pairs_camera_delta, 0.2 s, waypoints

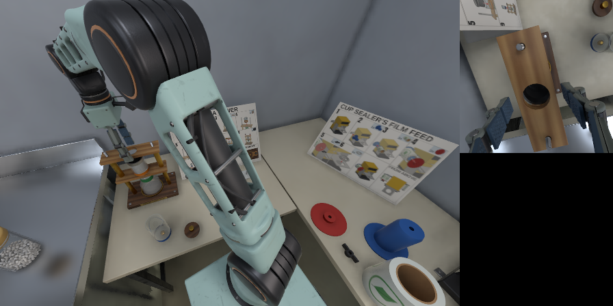R -352 -17 575, -1 70 72, 34 68 -65, 78. Base. Camera 670, 0 -70 -71

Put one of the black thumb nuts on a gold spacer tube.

position x=+0 y=-21 z=-20 rotation rx=+0.1 ry=+0.0 rz=+0.0 | base forward=+0 left=-1 turn_left=+0.0
